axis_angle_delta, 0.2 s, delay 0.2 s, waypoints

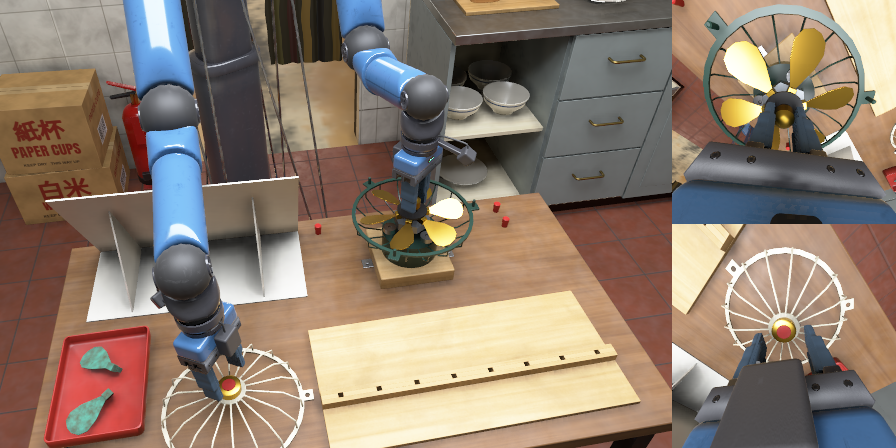R 616 -432 91, 12 7 -99, 48 -88 0, 56. L 539 35 159, 0 0 -100, 26 -97 0, 27. Base. Camera 1167 -622 901, -60 45 -67, 61 80 -1

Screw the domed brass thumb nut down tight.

right position: 0.0 -0.1 0.0; rotation: -0.76 -0.25 0.60 0.3
left position: -0.1 -0.1 0.1; rotation: -0.02 0.01 -1.00 23.5; gripper: 3.5
base: 0.0 0.0 0.0
